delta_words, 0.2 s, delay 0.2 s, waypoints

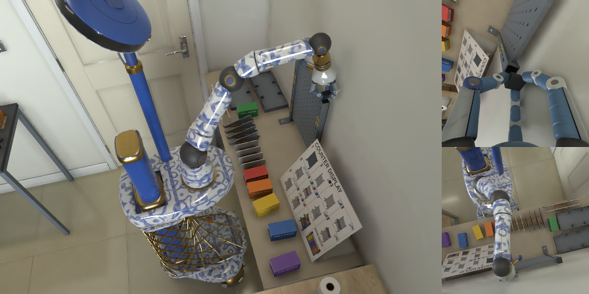R 345 952 987, 26 97 5, 94 -26 20, 27, tips 0 -21 146, 19 11 146, -19 11 146. Base. Camera 2217, -6 79 61, 100 8 0

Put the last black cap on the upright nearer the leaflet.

R right 2 down 1 tipaway 0 close 15t500516492i477489488m522488487 B500500500
